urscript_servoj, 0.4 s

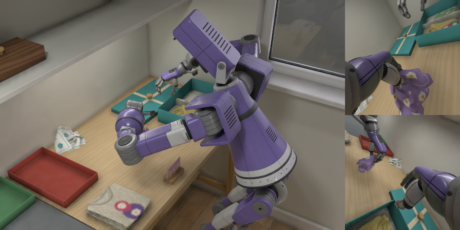R joints 128 78 -112 120 82 -31 6, 490 -224 192, 16 13 -98, 76 62 21, 48, tips 15 15 124, 21 78 125, 4 78 126, -12 79 121. L joints 91 39 -78 107 59 -53 18, 509 22 109, 2 -4 -100, -63 77 -4, 0, tips 15 -39 125, 22 -49 125, 8 -49 126, -13 -47 122. Torso joints 425. Base. Camera -444 1368 1281, 41 -73 -55, -87 -49 0
servoj([2.2299, 1.3581, -1.9528, 2.0920, 1.4334, -0.5330, 0.0987]) # right
rq_move(127) # right
set_thumb([0.015, 0.015, 0.124]) # right
set_index([0.021, 0.078, 0.125]) # right
set_middle([0.004, 0.078, 0.126]) # right
set_ring([-0.012, 0.079, 0.121]) # right
servoj([1.5911, 0.6888, -1.3597, 1.8610, 1.0380, -0.9242, 0.3099]) # left
rq_move(255) # left
set_thumb([0.015, -0.039, 0.125]) # left
set_index([0.022, -0.049, 0.125]) # left
set_middle([0.008, -0.049, 0.126]) # left
set_ring([-0.013, -0.047, 0.122]) # left
set_torso([0.425])
set_base([0.000, 0.000, 0.0000])

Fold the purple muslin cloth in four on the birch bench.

servoj([2.2295, 1.3585, -1.9530, 2.0914, 1.4353, -0.5319, 0.0967]) # right
set_thumb([0.015, 0.015, 0.125]) # right
set_index([0.021, 0.078, 0.126]) # right
set_ring([-0.012, 0.079, 0.122]) # right
servoj([1.5423, 0.4759, -1.3894, 1.4726, 1.0718, -0.7863, 0.1227]) # left
set_thumb([0.019, -0.073, 0.107]) # left
set_index([0.019, -0.029, 0.115]) # left
set_middle([0.005, -0.037, 0.119]) # left
set_base([0.000, 0.000, 0.0001])
